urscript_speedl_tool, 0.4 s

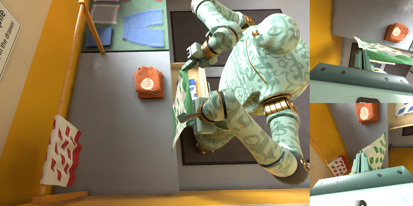R 124 620 441, -53 84 -1, 84 53 1, 2. L 127 617 200, -21 97 9, -1 -9 100, 2. Base. Camera 1896, -1 91 41, 100 1 0

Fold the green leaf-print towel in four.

speedl(in_tool([-0.003, 0.025, 0.071, 0.08, 0.00, 0.00]), a=5) # right
rq_move(255) # right
speedl(in_tool([-0.009, -0.004, 0.073, 0.00, 0.06, 0.00]), a=5) # left
rq_move(247) # left
set_base([0.000, 0.000, 0.000])
